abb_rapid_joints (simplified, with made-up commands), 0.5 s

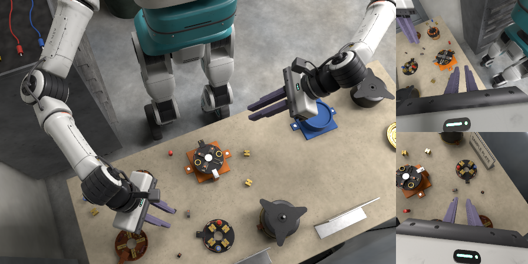R joints 62 40 -50 72 -102 80 -35, 619 -237 920, 25 38 -89, 84 -55 0, 26. L joints 85 45 -84 97 -60 70 -59, 438 62 1002, -17 -62 -77, -96 27 0, 17. Torso joints 382. Base. Camera 747 -206 1788, -35 13 -93, 30 95 1
T_ROB_R: MoveAbsJ [61.6,39.7,-50.1,71.9,-102.2,79.6,-34.8], v10, fine, tool0;
T_ROB_R: g_MoveTo 25.7;
T_ROB_L: MoveAbsJ [85.0,44.9,-84.3,97.4,-59.9,69.5,-58.7], v10, fine, tool0;
T_ROB_L: g_MoveTo 16.7;
Set_torso [381.9];
Set_base [0.0,0.0,0.0];

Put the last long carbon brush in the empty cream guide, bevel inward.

T_ROB_R: MoveAbsJ [69.0,31.8,-54.0,57.5,-99.9,88.0,-57.9], v150, fine, tool0;
Set_base [0.2,0.0,0.0];
